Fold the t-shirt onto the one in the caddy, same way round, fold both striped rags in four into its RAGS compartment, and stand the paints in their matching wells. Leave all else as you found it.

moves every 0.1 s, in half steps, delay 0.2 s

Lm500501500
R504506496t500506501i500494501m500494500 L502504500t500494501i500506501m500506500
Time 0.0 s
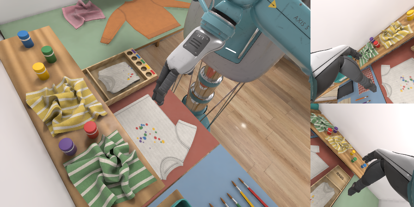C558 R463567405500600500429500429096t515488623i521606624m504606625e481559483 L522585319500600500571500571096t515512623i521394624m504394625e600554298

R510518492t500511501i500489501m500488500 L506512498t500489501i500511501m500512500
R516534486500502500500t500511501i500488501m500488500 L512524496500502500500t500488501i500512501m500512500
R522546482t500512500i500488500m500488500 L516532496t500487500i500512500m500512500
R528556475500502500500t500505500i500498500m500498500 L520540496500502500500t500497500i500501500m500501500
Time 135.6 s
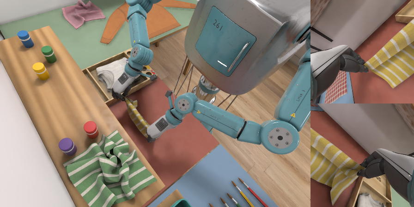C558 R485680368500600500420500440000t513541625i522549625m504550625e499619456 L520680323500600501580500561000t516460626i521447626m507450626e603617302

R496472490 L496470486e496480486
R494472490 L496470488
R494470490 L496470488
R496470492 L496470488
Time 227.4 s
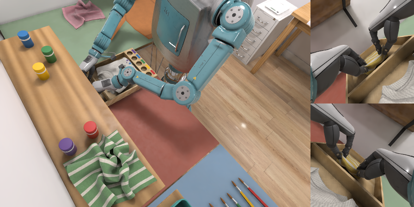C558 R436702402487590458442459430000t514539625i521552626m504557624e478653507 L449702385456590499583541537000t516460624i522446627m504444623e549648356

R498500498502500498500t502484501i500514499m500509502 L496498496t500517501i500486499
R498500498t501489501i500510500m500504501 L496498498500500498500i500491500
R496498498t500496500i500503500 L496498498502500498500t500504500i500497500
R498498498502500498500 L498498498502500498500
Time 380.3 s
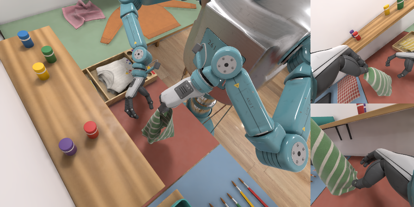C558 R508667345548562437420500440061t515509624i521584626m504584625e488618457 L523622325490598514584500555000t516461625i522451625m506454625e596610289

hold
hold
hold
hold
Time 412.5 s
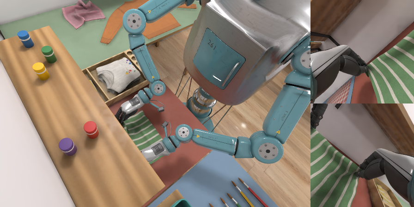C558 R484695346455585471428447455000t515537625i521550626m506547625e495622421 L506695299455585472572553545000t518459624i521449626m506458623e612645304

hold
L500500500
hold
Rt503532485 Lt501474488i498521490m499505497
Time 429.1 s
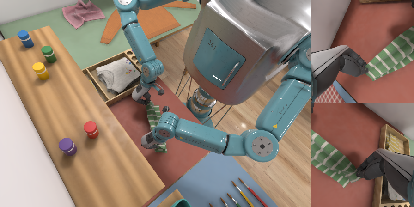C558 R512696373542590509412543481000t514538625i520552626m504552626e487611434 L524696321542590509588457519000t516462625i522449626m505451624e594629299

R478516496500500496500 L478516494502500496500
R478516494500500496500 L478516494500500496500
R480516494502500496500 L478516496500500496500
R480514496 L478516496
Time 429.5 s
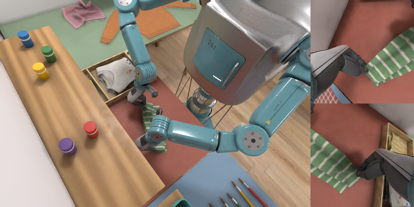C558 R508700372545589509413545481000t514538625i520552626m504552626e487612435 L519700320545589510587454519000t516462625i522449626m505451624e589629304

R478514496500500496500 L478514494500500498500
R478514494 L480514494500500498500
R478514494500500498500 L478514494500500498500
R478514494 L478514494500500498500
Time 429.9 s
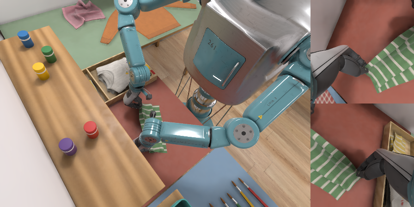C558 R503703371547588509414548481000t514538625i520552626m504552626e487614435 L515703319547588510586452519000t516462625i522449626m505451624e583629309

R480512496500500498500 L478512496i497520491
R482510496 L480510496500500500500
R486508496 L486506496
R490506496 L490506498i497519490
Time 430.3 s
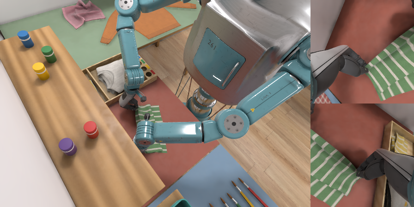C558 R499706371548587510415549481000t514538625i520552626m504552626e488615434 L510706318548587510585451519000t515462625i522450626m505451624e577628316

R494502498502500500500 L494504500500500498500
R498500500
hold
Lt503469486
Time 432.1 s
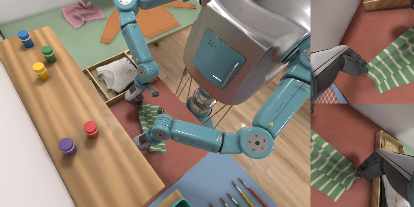C558 R504696372531595506407532480000t514538625i520552626m504552626e487610434 L515696319531595507593468520000t516461625i523449626m505451624e592629301

R512468502496500516500 L510468504498500516500
R508468502496500518500e500484484 L506468502496500516500
R502466500496500520500 L502466500496500518500
R498464498496500520500 L498464498496500520500
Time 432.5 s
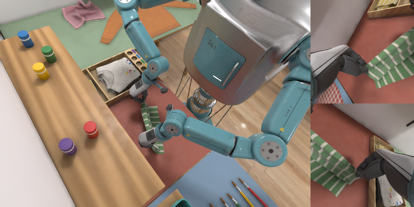C558 R507690372520598504404520480000t515538625i522551626m504552626e486608433 L518690320519598504596480520000t516461625i523449626m505451624e600628295

R494464498496500520500i497481491 L494464498494500522500
R490468498496500522500 L490468498494500522500
R490480498496500522500 L490480498496500522500
R492492498496500522500 L492492498496500522500
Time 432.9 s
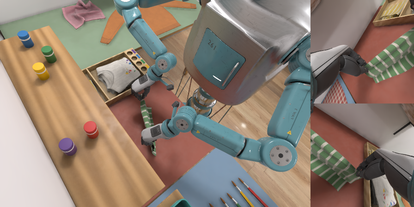C558 R506682372505600501402505479000t515538625i522551626m504552626e486605430 L517682319504600501598496521000t516461625i523449626m505451624e605628292

R492500498494500522500 L492500498494500522500e520510500
R492506498494500520500 L492504498494500520500
R496510500496500518500 L494510498496500518500
R502514500498500516500 L500514500496500516500
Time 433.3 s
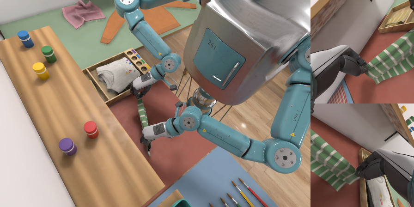C558 R503679371488599497403488479000t515538625i522551626m504551626e488605426 L515679319488599497597512521000t516461625i523449626m505451624e610630292

R510520502498500514500 L510520502498500514500
R518526504498500508500e516522478 L520526506498500508500
R524522506 L526522505
R528516507 L528514505
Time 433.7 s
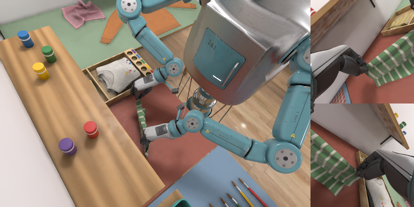C558 R503682371476597495405476480000t515538625i522551626m504551626e490609422 L514682319476597495595524520000t516461625i523449626m505451624e614634293

R532510507 L530512507
R532508507502500498500 L532510507502500498500
R530508505502500492500 L528508505502500492500
R526508503502500484500 L524508506504500484500
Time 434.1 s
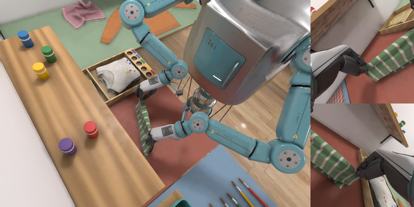C558 R509686373475597495405475480000t515538625i522551626m504551626e493614419 L520686320475597494595526520000t516461625i523449626m505451624e620636294

R520508506504500480500 L522508504504500480500
R518506506506500480500e492492510 L520506504504500480500
R516506504506500480500 L516506504504500480500
R514506502504500482500 L512504504506500482500
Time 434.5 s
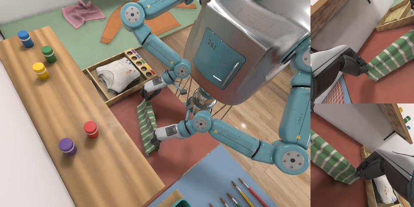C558 R515688374485599497403484479000t515538625i522551626m504551626e493616420 L526688321484599496596516521000t516461625i523449626m505451624e621635293

R510504502502500486500 L510504504504500486500
R506502502502500490500 L506502502502502490500
L504502500502500494500
hold
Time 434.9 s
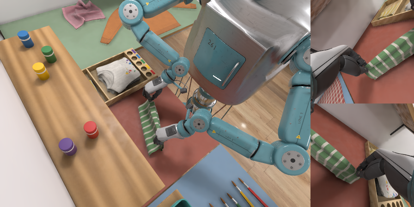C558 R518689375497600499402497479000t515538625i522551626m504551626e492615422 L530689322497600499598503521000t516461625i523449626m505451624e619633292

hold
hold
hold
hold
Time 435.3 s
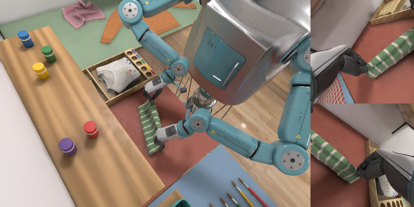C558 R519689375500600500402500479000t515538625i522551626m504551626e491615423 L530689322500600500598500521000t516461625i523449626m505451624e618632291

hold
R502500500
hold
hold
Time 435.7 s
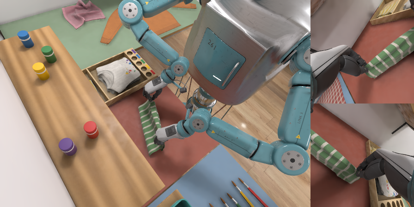C558 R519689375500600500402500479000t515538625i522551626m504551626e491615423 L530689322500600500598500521000t516461625i523449626m505451624e618632291

hold
hold
R498500500500500496500 L500500500500500496500
R498500500502500492500 L498500500502500492500
R498500500504500488500 L496500500502500488500
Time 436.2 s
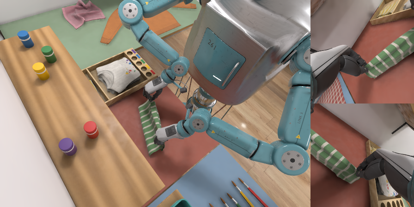C558 R519689375500600500402500479000t515538625i522551626m504551626e492615423 L530689322500600500598500521000t516461625i523449626m505451624e618632291

R496502500504500484500 L496500500504500484500
R496502498504500480500 L498502500504500480500e468484499
R496502498504500478500 L496502500504502480500
R496502500504500478500 L494504500504502478500
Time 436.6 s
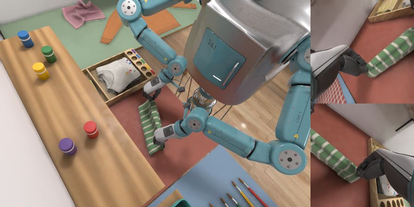C558 R519689375508600502403508479000t515538625i522551626m504551626e490613426 L530689322508600502597491521000t516461625i523449626m505451624e614631292

R494504500504500478500 L494504498506500478500
R494506498504498478500e492488518 L494504498506500478500
R494506498504498478500 L492506498504500478500
R490510498506500478500 L490512498504500478500
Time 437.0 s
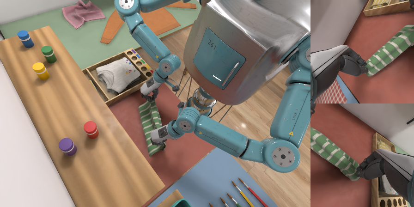C558 R518690375524597505405525480000t515538625i522551626m504551626e488612431 L530690322524597505595475520000t516461625i523449626m505451624e607628292

R486516498506500480500 L486516498504500480500
R484516496504500484500 L484514496504500484500
R482512496502500490500 L482512494502500490500
R480508496500500494500 L482510494
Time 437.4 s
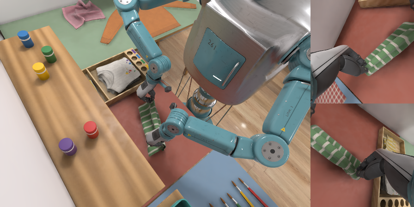C558 R517692374539592509411540480000t515538625i522551626m504551626e487611434 L528692322539592508590460519000t516461625i523449626m505451624e598628296

R480508496 L480508496500500498500
R480510496500500502500 L480508496500500502500
R482510496500500506500 L480510496498500506500
R484510496498500508500 L484510496498500508500
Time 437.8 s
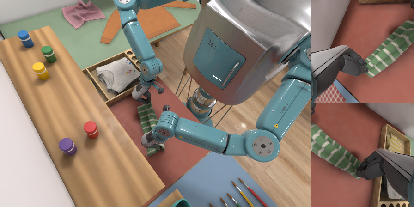C558 R513694374544589509413545480000t515538625i522551626m504551626e487611436 L524694321544589509587455518000t516461625i523449626m505451624e593628299

R488510496498500510500 L488510498498500510500
R492508498498500508500 L490508498498500508500
R494506498498500506500 L494506498498500506500
L496504498
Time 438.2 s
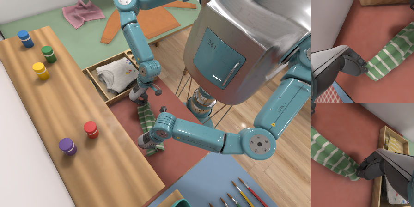C558 R509696373539592509411540480000t515538625i522551626m504551626e487612436 L520696320539592508590460519000t516461625i523449626m505451624e592629300

hold
hold
hold
hold
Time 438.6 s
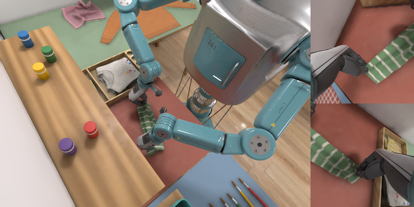C558 R509697373537593508410538480000t515538625i522551626m504551626e487612435 L519697320537593507591463519000t516461625i523449626m505451624e593629301

hold
R498504500500500502500 L500502500500500502500
R496506498498502506500 L498506500498500506500
R494510498498502510500 L496510500498498510500
R492512498498500514500 L494514500498498514500
R492516498496500516500 L494516498496500516500
R494518498496502518500e506510486 L496518498496500518500
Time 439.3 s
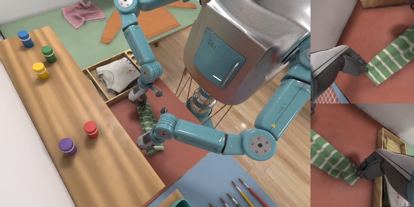C558 R508698372533594507408534480000t515538625i522551626m504551626e488613435 L519698320533594507592466520000t516461625i523449626m505451624e594630300

R498518500496500520500e508512482 L496516500496500520500
R498518500496500522500e510516484 L498518500496500520500
R500516500494500520500e512518486 L500516500496500520500
R502516500494500520500 L502516502496500520500
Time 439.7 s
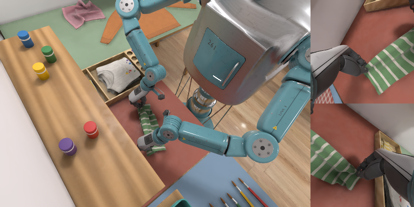C558 R506702372520598504404521480000t515538625i522551626m504551626e489616432 L517702320520598504596479521000t516461625i523449626m505451624e598633300

R510514502496500520500 L510514502494500520500
R518510506496500518500 L518510502496500518500
R522506506496500514500 L524506504496500516500
R524504506498500512500 L524504506496500512500e536508491
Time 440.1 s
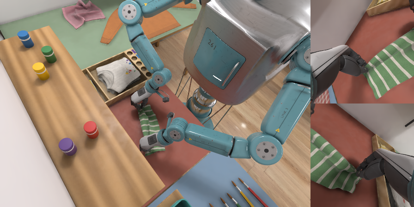C558 R506706372506600501402506479000t515538625i522551626m504551626e492620429 L517705320506600501598494521000t516461625i523449626m505451624e605637300

R524502504498500510500 L524502506498500508500
R522500504 L522500504500500504500
R522500506500500502500 L520500506500500502500
R522500506500500502500 L522502506500500502500
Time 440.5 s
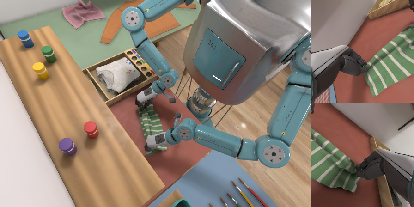C558 R511706373496600499402496479000t515538625i522551626m504551626e494624426 L522706321496600499598504521000t516461625i523449626m505451624e613639298

R522502506500500502500e508506488 L522500506
R520500506500500502500 L522500504500500502500
R520500504 L520500504
R522500504 L520502504
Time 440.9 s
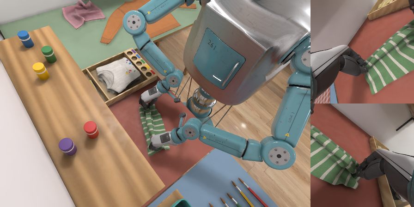C558 R515706374494600499402494479000t515538625i522551626m504551626e496626424 L527706322495600499598505521000t516461625i523449626m505451624e617640297

R522500504 L520502504
R520502506 L520502506500500498500
R520502506500500498500 L520502506
R520502504500500496500 L522502504500500498500
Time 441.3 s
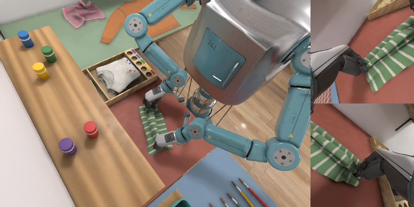C558 R520706375494600499402494479000t515538625i522551626m504551626e498628423 L531706323494600499598506521000t516461625i523449626m505451624e621641297

R518502504 L520502504500500498500
R516502504502500498500 L516502504500500496500
R514502504 L512502504
R510502502 L510502502
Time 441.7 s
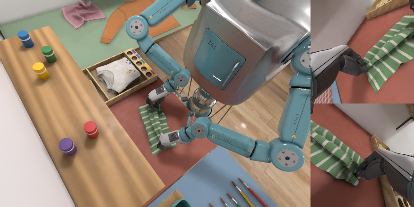C558 R524707376496600498402495479000t515538625i522551626m504551626e499630422 L535707324495600499598505521000t516461625i523449626m505451624e625641296

L506502500
hold
hold
R498494500500500498500e496490498 L498494500502500498500
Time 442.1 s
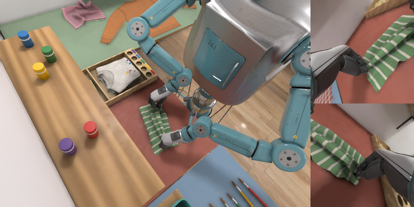C558 R526707376496600499402496479000t515538625i522551626m504551626e500631422 L538707324497600499598504521000t516461625i523449626m505451624e626641296

R498488500500500496500 L496488500
R498480500502500494500 L496480498502500496500
R496472498502500494500 L494472498502500494500
R494466498502500494500 L494466498502500494500
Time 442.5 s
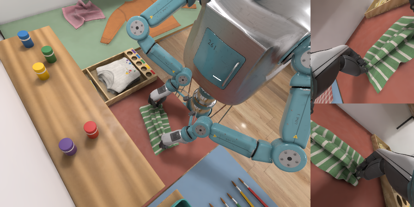C558 R526706376498600499402498479000t515538625i522551626m504551626e499629422 L537706324497600500598502521000t516461625i523449626m505451624e625640296

R494464498502500492500 L494464500502500492500e482478484
R494464500502500492500 L494464498502500492500
R494464500502500492500e482472508 L494464498502500492500
R494464498502500492500e482470508 L494462500502500492500
